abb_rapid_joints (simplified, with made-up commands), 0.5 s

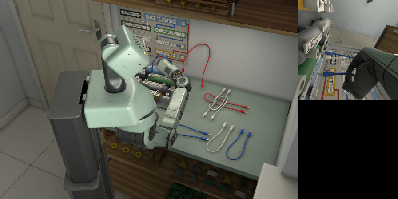R joints -67 34 71 78 -45 -132, 239 804 169, 19 95 -26, -87 29 41, 0, tips 22 45 128, 25 63 130, 8 54 76, -13 51 68. Torso joints 565. Base. Camera 136 -785 1249, -1 76 -65, 100 -3 -4
MoveAbsJ [-67.4,34.3,70.6,78.1,-45.3,-132.4], v10, fine, tool0;
g_MoveTo 0.0;
Set_thumb [22.0,44.8,127.7];
Set_index [25.3,62.9,129.9];
Set_middle [8.0,54.4,75.8];
Set_ring [-13.4,51.3,67.7];
Set_torso [564.7];
Set_base [0.0,0.0,0.0];

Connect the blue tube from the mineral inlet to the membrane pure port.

MoveAbsJ [-67.4,33.6,70.7,78.6,-45.2,-133.2], v20, fine, tool0;
g_MoveTo 0.3;
Set_thumb [25.8,68.3,114.3];
Set_index [29.9,42.5,115.7];
Set_middle [7.9,54.3,75.8];
Set_ring [-13.4,50.7,67.7];
Set_base [0.1,0.0,0.0];
